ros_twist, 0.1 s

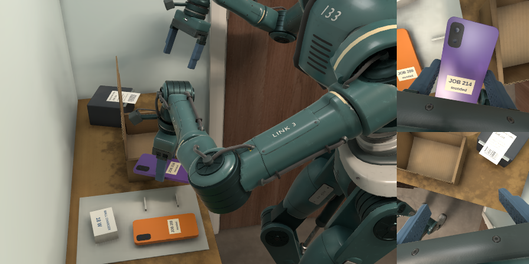R 437 -306 975, 33 28 -90, 65 -76 0, 110. L 445 34 855, 16 -4 -99, -22 -98 0, 69. Base. Camera 322 872 1571, 4 -81 -59, -100 -5 0

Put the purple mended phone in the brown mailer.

right_twist: {linear: {x: 0.000, y: 0.000, z: 0.000}, angular: {x: 0.00, y: 0.00, z: 0.00}}
right_gripper: {position: 0.110}
left_twist: {linear: {x: 0.021, y: -0.099, z: 0.025}, angular: {x: 0.00, y: 0.00, z: -0.68}}
left_gripper: {position: 0.059}
cmd_vel: {linear: {x: 0.000, y: 0.000}, angular: {z: 0.00}}
